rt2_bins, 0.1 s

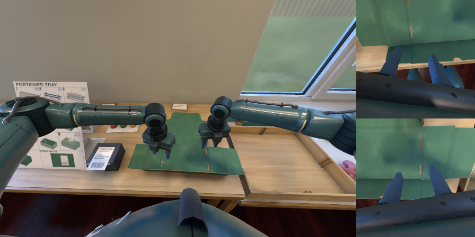R 463 -104 119, 2 4 -100, 23 -97 -3, 50. L 401 99 122, 2 0 -100, -29 -96 0, 51. Base. Camera 113 6 574, 75 6 -66, 8 -100 0

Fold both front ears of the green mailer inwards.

0 118 121 129 124 126 92 140 128 135 128 129 127 166 137 128 128 128
